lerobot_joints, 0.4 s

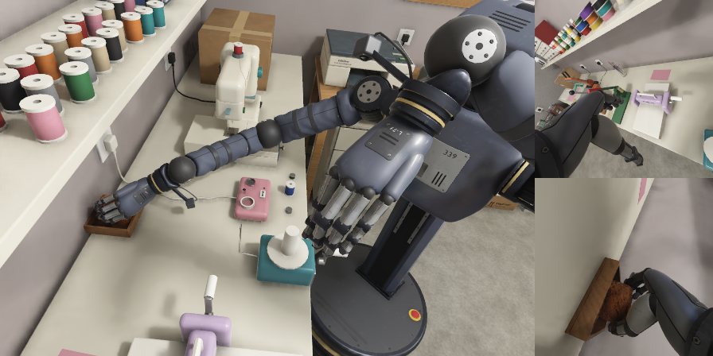R joints 41 43 -30 67 14 -35 -30, 727 -526 813, 44 -75 -50, 86 51 0, 63, tips 15 3 124, 21 82 126, 4 81 125, -13 76 122, -27 77 109. L joints 120 16 -79 77 82 -97 59, 568 30 1198, 0 0 -100, -100 0 0, 96, tips 15 12 123, 21 -106 124, 4 -106 125, -13 -107 122, -28 -104 102. Torso joints 593. Camera 848 154 1506, -53 -51 -68, -75 66 9
{"right_j1.pos": 40.7, "right_j2.pos": 43.1, "right_j3.pos": -29.5, "right_j4.pos": 66.6, "right_j5.pos": 13.7, "right_j6.pos": -34.7, "right_j7.pos": -29.7, "right_grip.pos": 66, "right_thumb_x.pos": 15.1, "right_thumb_y.pos": 3.1, "right_thumb_z.pos": 124.1, "right_index_x.pos": 21.1, "right_index_y.pos": 82.2, "right_index_z.pos": 125.6, "right_middle_x.pos": 3.8, "right_middle_y.pos": 80.7, "right_middle_z.pos": 125.4, "right_ring_x.pos": -12.5, "right_ring_y.pos": 76.3, "right_ring_z.pos": 121.8, "right_little_x.pos": -27.1, "right_little_y.pos": 77.0, "right_little_z.pos": 109.5, "left_j1.pos": 120.4, "left_j2.pos": 16.4, "left_j3.pos": -79.1, "left_j4.pos": 76.8, "left_j5.pos": 81.7, "left_j6.pos": -97.3, "left_j7.pos": 59.2, "left_grip.pos": 100, "left_thumb_x.pos": 15.1, "left_thumb_y.pos": 12.0, "left_thumb_z.pos": 123.1, "left_index_x.pos": 21.1, "left_index_y.pos": -105.7, "left_index_z.pos": 124.2, "left_middle_x.pos": 4.0, "left_middle_y.pos": -106.2, "left_middle_z.pos": 125.3, "left_ring_x.pos": -12.5, "left_ring_y.pos": -106.9, "left_ring_z.pos": 121.5, "left_little_x.pos": -28.1, "left_little_y.pos": -104.4, "left_little_z.pos": 102.2, "t1.pos": 592.9}

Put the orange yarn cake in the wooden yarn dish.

{"right_j1.pos": 40.6, "right_j2.pos": 42.9, "right_j3.pos": -29.5, "right_j4.pos": 66.2, "right_j5.pos": 13.5, "right_j6.pos": -34.3, "right_j7.pos": -29.6, "right_grip.pos": 71, "right_thumb_x.pos": 15.0, "right_thumb_y.pos": 0.4, "right_thumb_z.pos": 123.9, "right_index_x.pos": 21.1, "right_index_y.pos": 84.5, "right_index_z.pos": 125.6, "right_middle_x.pos": 3.8, "right_middle_y.pos": 83.8, "right_middle_z.pos": 125.5, "right_ring_x.pos": -12.6, "right_ring_y.pos": 79.3, "right_ring_z.pos": 121.8, "right_little_x.pos": -27.1, "right_little_y.pos": 80.0, "right_little_z.pos": 109.5, "left_j1.pos": 120.4, "left_j2.pos": 16.4, "left_j3.pos": -79.1, "left_j4.pos": 76.7, "left_j5.pos": 81.7, "left_j6.pos": -97.3, "left_j7.pos": 59.2, "left_grip.pos": 100, "left_thumb_x.pos": 15.1, "left_thumb_y.pos": 12.0, "left_thumb_z.pos": 123.1, "left_index_x.pos": 21.1, "left_index_y.pos": -105.7, "left_index_z.pos": 124.2, "left_middle_x.pos": 4.0, "left_middle_y.pos": -106.2, "left_middle_z.pos": 125.3, "left_ring_x.pos": -12.5, "left_ring_y.pos": -106.9, "left_ring_z.pos": 121.5, "left_little_x.pos": -28.1, "left_little_y.pos": -104.4, "left_little_z.pos": 102.2, "t1.pos": 592.9}
